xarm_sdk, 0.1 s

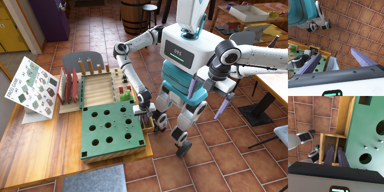R 401 15 37, 1 -1 -100, 89 -46 1, 19. L 319 304 418, 0 0 -100, 0 100 0, 128. Base. Camera 807 465 939, -46 -51 -73, -76 65 2
right.set_servo_cartesian([401.0, 15.3, 36.9, 179.4, 0.2, 62.3])
right.set_gripper_position(129)
left.set_servo_cartesian([319.2, 303.7, 418.3, -180.0, 0.0, 180.0])
left.set_gripper_position(850)
base.move(0.0, 0.0, 0.0)

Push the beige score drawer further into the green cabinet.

right.set_servo_cartesian([401.0, 15.2, 62.9, 180.1, -0.1, 62.3])
left.set_servo_cartesian([319.0, 303.7, 418.4, -180.0, 0.0, 180.0])
